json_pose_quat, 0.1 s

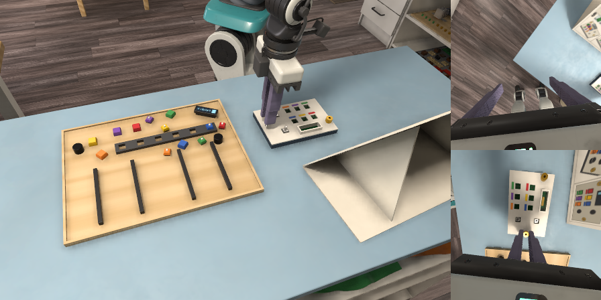R 221 -502 51, 0 0 -100, 64 -77 0, 15. L 441 0 234, 0 0 -100, 0 -100 0, 128. Base. Camera 342 -1037 552, -25 60 -76, 91 41 3
{"right": {"position": [0.221, -0.502, 0.051], "rotation": [0.001, -0.941, -0.339, 0.000], "gripper": 0.015}, "left": {"position": [0.441, 0.000, 0.234], "rotation": [0.000, 1.000, 0.000, 0.000], "gripper": 0.128}, "base": [0.000, 0.000, 0.000]}

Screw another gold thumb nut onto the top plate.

{"right": {"position": [0.221, -0.502, 0.048], "gripper": 0.000}}
